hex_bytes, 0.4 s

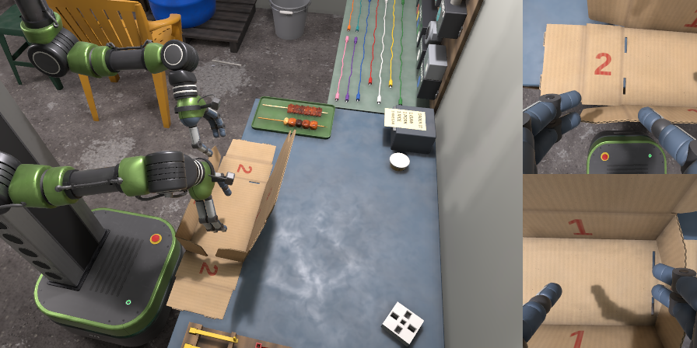R -125 805 519, 31 95 -9, -14 -4 -99, 89, tips 0 -57 145, 12 50 146, -12 49 147. L -161 793 730, 37 92 -14, -29 -3 -96, 56, tips 0 37 146, 12 -36 147, -12 -36 147. Base. Camera 1684, -3 79 61, 100 4 0

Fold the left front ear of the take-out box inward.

73B7C4A9482A6FC80769580087080880079880780079C7FE5E668E80C7BD8447BA8AE800800800800800800800800800800800800
